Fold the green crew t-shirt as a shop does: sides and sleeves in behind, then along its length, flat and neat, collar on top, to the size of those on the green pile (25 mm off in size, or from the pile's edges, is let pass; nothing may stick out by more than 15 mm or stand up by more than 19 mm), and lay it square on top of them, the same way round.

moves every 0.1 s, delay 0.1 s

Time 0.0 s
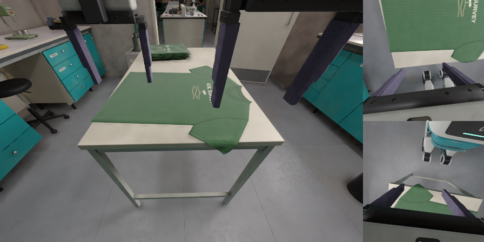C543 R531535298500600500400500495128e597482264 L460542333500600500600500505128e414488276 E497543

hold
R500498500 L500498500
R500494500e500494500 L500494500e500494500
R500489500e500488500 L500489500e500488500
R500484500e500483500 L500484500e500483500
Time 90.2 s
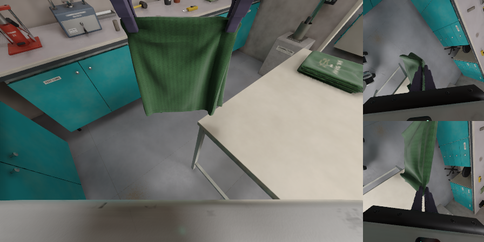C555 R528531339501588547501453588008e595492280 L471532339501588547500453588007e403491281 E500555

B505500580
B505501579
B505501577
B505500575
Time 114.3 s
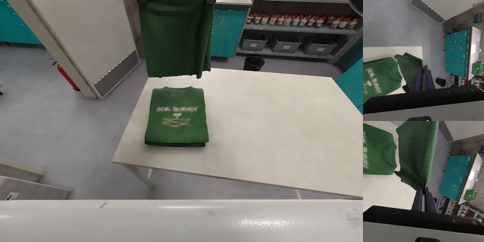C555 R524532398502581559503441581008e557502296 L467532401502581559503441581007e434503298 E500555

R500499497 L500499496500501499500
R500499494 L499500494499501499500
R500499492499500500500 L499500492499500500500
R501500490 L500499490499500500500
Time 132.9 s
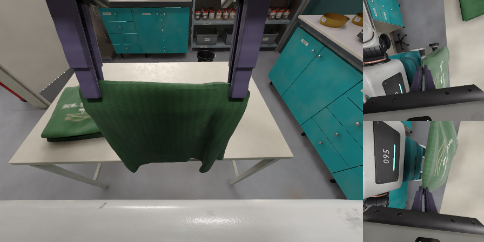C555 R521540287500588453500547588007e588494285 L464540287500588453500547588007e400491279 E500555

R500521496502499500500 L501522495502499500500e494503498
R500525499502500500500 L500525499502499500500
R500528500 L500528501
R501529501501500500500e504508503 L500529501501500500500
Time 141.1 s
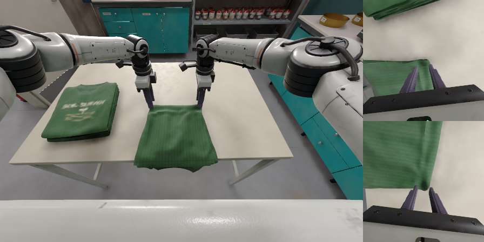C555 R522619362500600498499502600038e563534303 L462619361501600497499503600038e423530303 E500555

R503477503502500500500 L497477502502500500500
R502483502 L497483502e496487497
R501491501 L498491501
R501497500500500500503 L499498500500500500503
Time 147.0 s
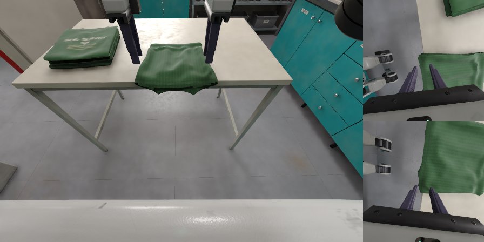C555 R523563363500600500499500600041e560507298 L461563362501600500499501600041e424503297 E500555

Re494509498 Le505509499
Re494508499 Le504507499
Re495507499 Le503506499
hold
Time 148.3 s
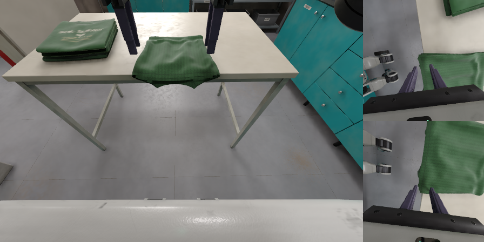C555 R524556362500600502497498600041e562504297 L461556362501600502501498600041e423500295 E500555

R504500493508492504500 L499501493508508497500
R505500492509490505500 L499500492510510496500
R505500490510489504500 L500500491511511496500
R504501490511489504500 L500501491511511496500
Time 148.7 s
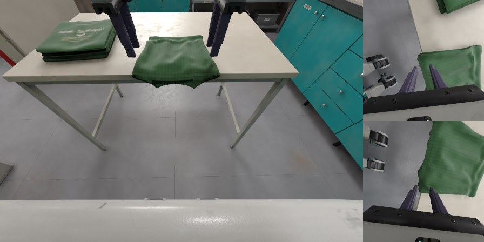C555 R526556359494599515484484598041e580501292 L460556359507599515514484598041e408498289 E500555

R503502490510489505500 L501502491510511496500
R503502491510489505500 L501502491510511496500
R503502492510489505500 L500502491511511496503
R503502491510489504500 L500501491511511496500
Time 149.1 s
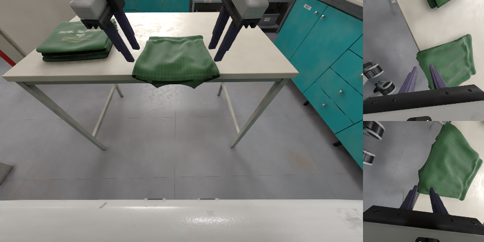C555 R527557355484594530470466589041e596503285 L461557355516594530529467590041e394500281 E500555

R502502491511489504500 L501502492511512496500
R502502492511489505500 L501502493511512496500
R501503493510489505503 L501503492510511496500
R500503493510489504500 L501503493510511496500
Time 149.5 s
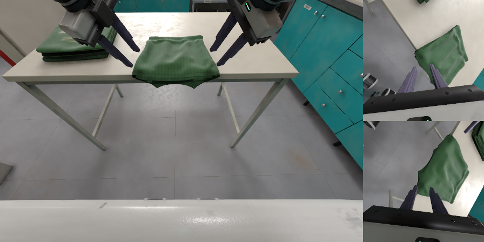C555 R528558352471586542459450576041e609508278 L461558351528586542541450576044e383505274 E500555

R500503493511489504500 L500503493511511496500
R500503493510491505500 L501503493511509495500
R499504493509493506500e518511483 L501504494510507495500
R499506494509496506500e517511483 L500506494509504494500
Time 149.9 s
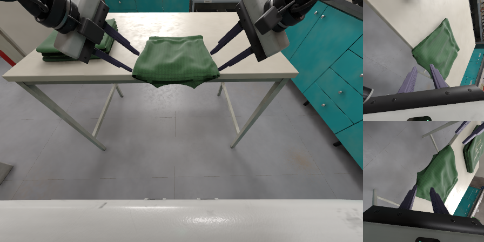C555 R528559348459576550452435560044e618514271 L461559348541576551547435560044e374513266 E500555

R499508494509498507500 L500509494508502493500
R499512494508499508500 L501511495508501493500
R499514495508499508500 L501514495508501493500
R499516495508499507500 L500516495509501492500
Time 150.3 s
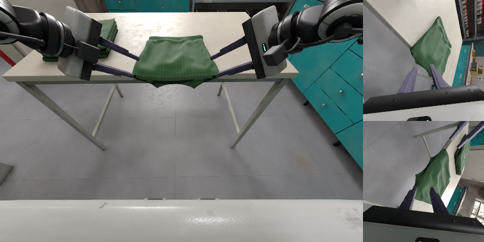C555 R527563346450564558458423548044e624521264 L461563346550564558542423549044e368521259 E500555

R499518495508499507500 L500517495509500492500
R499519495508499508500 L500519495508500493500
R500520495508499508500 L500520496508501493500
R499519496507500507500 L499519496508501493500
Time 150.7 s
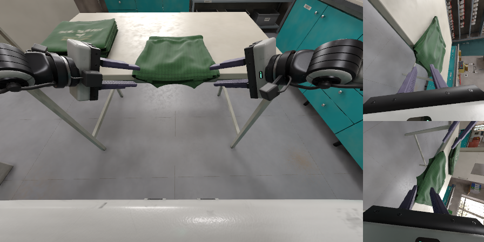C555 R527571344442550565467413537044e629531258 L461571343557550566532413538044e364529252 E500555

R499517497507500506500 L500517496507501494500
R499513498506499504500 L501513497505501496500
R500509498504499503500 L500509498503500497500
R500504499 L499504500502500499500
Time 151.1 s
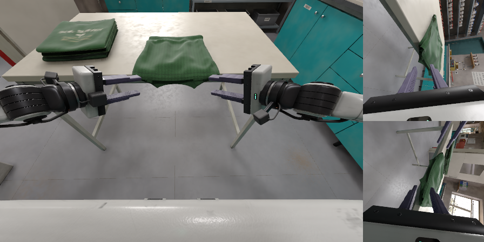C555 R526578342438539568474408528044e630539255 L461578342562539569525408529044e363536249 E500555

L500501500
L500500500
hold
R499500501500500500503 L500500501500500500503
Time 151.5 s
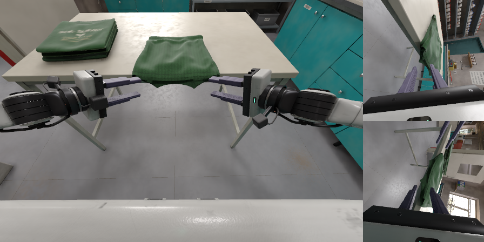C555 R526579342438537569475407528044e630539255 L461579342562538569525407528044e363536249 E500555

R495498505 L501500503
R491496510500500500506e494505512 L503500505500500500507
R489496512e492505515 L503500505
R488496512500500500504e493503515 L502499506500500500508
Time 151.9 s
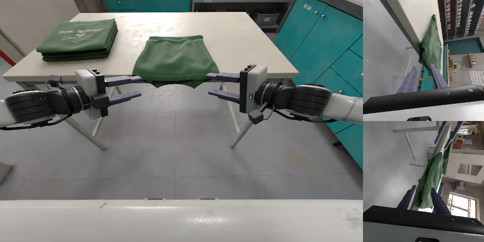C555 R523578346437537568475407528050e628541259 L462579343562538569525407528051e364536251 E500555

R488495512500501500500 L502499506
R489496512500501500503 L503500506500500500503
R489495512500500500500 L503499506
R489495512500500500503 L503499505500500500504
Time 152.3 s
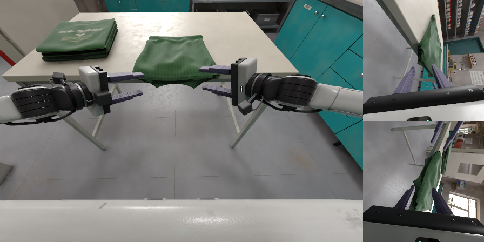C555 R518575351438538569475407528057e624541266 L464578346562538569525407528056e365536254 E500555

R488495511 L503499505
R489496510 L503500506e503507505
R494501507 L501502506
R498506502 L500504505
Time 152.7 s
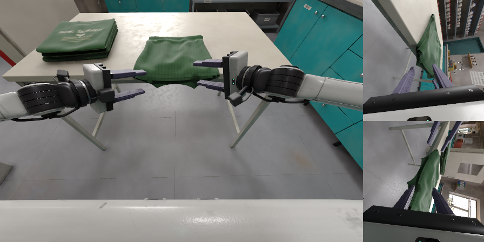C555 R514574355438538569475407528060e620541272 L465579348562538569525407528060e366538256 E500555

R500509500 L500503505
R500508500 L500504505
R500508500 L500504505
R500508500 L500504505
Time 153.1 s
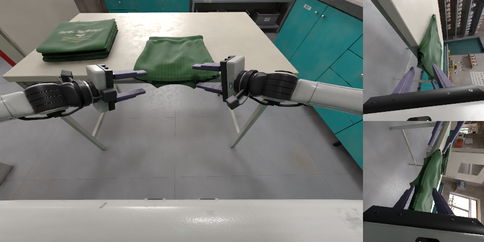C555 R514578356438537569475407528060e620544271 L465580351562537569525407528060e366539257 E500555

R500508500 L500505505
R500507501 L500504505e501506502
R500505503e499507500 L500502506
R500502505e498506501 L499501507
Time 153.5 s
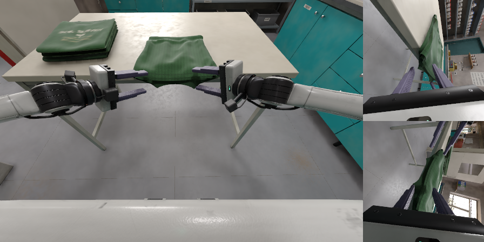C555 R513581356438537569475407528060e620547271 L465582353562538569525407528060e367540259 E500555

R500500506 L499499508
R500500506 L500500508
R500500506 L500500508
R500500506 L500500508
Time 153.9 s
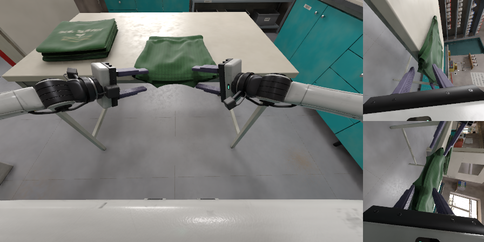C555 R514581359438537569475407528060e619547272 L465582357562538569525407528060e368540261 E500555

R500500505 L500500508
R500499505 L500500508
R500496504 L500496505
R500493501 L499492501
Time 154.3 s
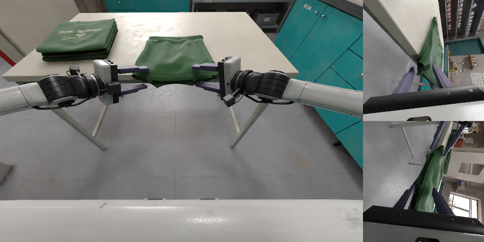C555 R513580361438537569475407528060e618546274 L465581360562537569525407528060e369539263 E500555

R500492500 L499491499
R500492500 L500491500
R500492500 L500492500
R500492500 L500491500
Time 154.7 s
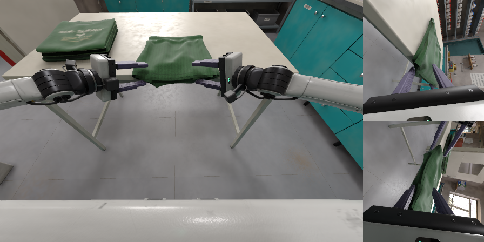C555 R513577361438537569475407528060e618544274 L464577360562538569525407528060e369536263 E500555

R500491500 L500491500
R501491500 L500491500
R500492500 L500491500
R500492500 L500491500
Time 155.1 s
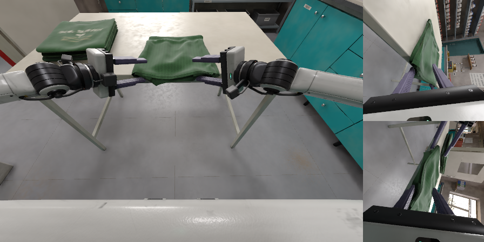C555 R514573361438537569475407528060e618541274 L465573360562537569525407528060e369533263 E500555

R499492500 L500491500
R500492500 L500492500
L500496500
hold
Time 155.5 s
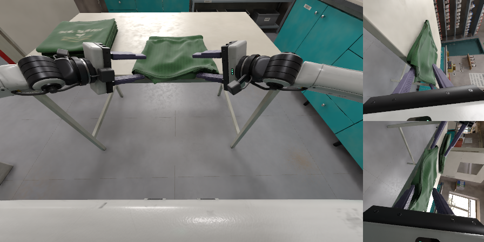C555 R514570361438537569475407528060e619540274 L464570360562538569525407528060e369532263 E500555

hold
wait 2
R500499499 L500498501
R500498498 L500497502
R501497498 L501496502
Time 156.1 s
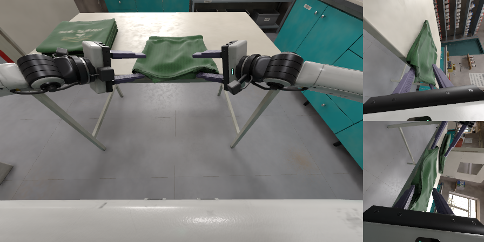C555 R513569360438537569475407528060e619539274 L464569360562537569525407528060e369531263 E500555

R501497499 L500496502
R501497498 L500496502
R501497498 L500497502
R501497500 L500498502
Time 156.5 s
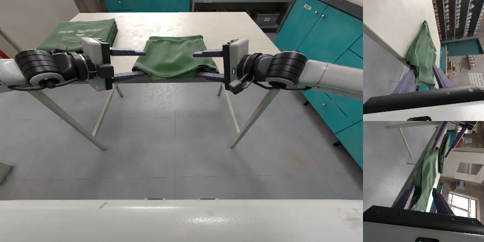C555 R514568360438537569475407528060e619539273 L465568361562537569525407528060e369530263 E500555

R500496502 L500498502
R500496503 L501498502
R501496502 L501498502
R501496502 L501499503
